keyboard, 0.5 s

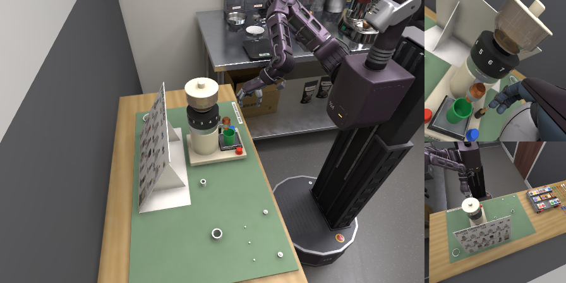R 131 637 795, -3 100 -3, -100 -3 9, 50, tips 12 8 105, 20 70 106, 5 71 106, -8 34 56, -18 33 50. Base. Camera 1665, -2 73 69, 100 2 0

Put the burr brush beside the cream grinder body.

> d1 f6 s2 x1
